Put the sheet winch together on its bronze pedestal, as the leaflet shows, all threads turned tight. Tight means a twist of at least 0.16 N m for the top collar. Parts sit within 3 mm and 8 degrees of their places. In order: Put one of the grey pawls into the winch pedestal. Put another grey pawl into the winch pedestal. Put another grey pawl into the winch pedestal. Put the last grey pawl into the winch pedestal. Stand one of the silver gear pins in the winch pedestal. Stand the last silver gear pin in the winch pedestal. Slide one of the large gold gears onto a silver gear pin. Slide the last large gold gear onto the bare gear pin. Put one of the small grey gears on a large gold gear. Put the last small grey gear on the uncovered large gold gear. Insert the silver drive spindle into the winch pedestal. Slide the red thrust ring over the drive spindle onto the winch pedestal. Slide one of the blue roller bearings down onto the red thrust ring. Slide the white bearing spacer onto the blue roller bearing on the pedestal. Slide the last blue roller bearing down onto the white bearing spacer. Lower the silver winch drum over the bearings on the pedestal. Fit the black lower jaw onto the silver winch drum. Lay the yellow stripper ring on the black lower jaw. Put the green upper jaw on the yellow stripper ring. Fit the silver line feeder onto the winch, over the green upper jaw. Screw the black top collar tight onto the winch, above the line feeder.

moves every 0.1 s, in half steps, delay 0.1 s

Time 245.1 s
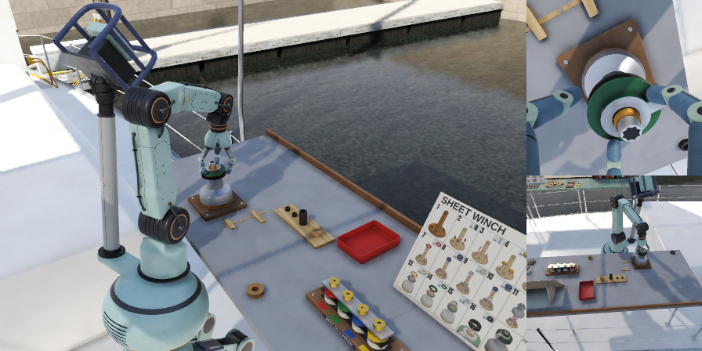C530 R447698617487599502411487543079t500453647i541524647m459524646e414611543

R518470495498498499500t500508499i490494499m510495499
R509460500496490500500t500509499i489494499m511494499
R490456507493480501500t500499500i501501500m499501500
R460456523488472501500
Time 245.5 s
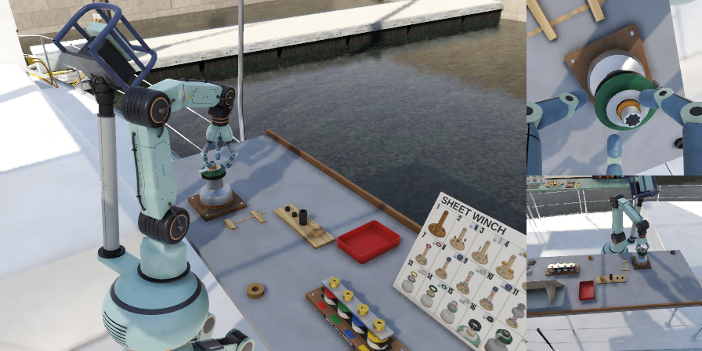C530 R449691617487599500409488539060t500461646i532518646m468519646e414611543

R435464540484468501500m494503501
R423490557484474501500
R420518567488484501500
R420538573491492500500
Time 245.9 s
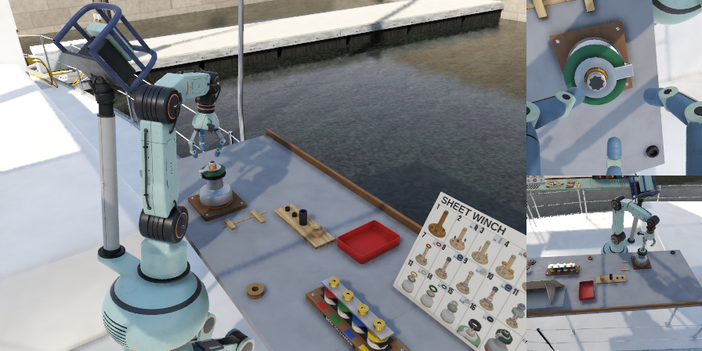C530 R435686626488598486403491521072t500456646i538522646m462522647e420611549

R425552571494500499500
R428560570496504498500
R429562571499506497500
R428560570504506497500
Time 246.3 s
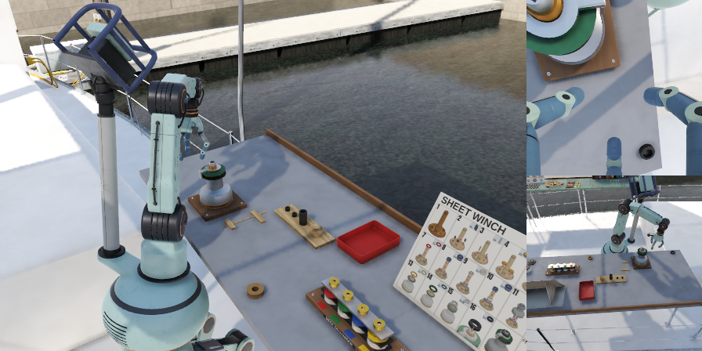C530 R421696640490598481402494520072t500456646i538522646m461522647e423614566

R426560569506504496500
R425558566506504496500
R425554566508506497500
R424554568511506496500
